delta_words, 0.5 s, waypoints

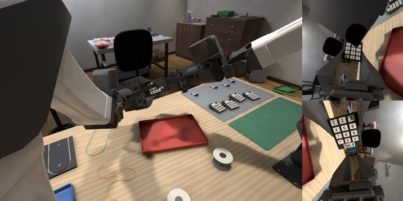R 46 249 501, -48 46 75, -26 -89 38, 19. L -7 246 458, 43 25 87, 26 88 -39, 50. Camera 396, -2 54 84, 100 4 0

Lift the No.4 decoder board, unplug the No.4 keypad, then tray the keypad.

R right 17 down 8 away 21 cw 3 tipright 2 close 10 L right 31 up 21 near 20 tipaway 3 cw 9 tipright 2 close 10
